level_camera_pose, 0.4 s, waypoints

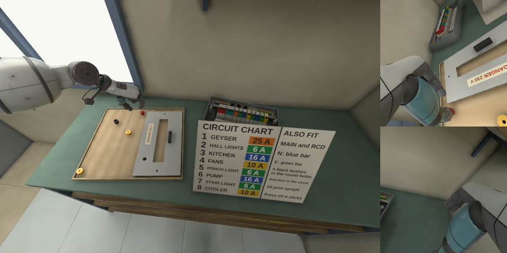R 564 214 245, 0 100 0, 54 0 84, 119, tips 21 -14 152, 30 130 154, 6 130 155. L -272 508 524, -5 98 20, -96 1 -28, 14, tips 21 -33 153, 23 -82 155, 9 -54 92. Base. Head 3 52. Camera 623, 0 79 62, 100 0 0
R641553311500600500554500584119t500500500i500500500m500500500 L432627381495598520404501472014t500500500i500500500m500500500 B500500500 E500500

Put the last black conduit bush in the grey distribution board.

L401639377494598520404500472014i500501500m500500499
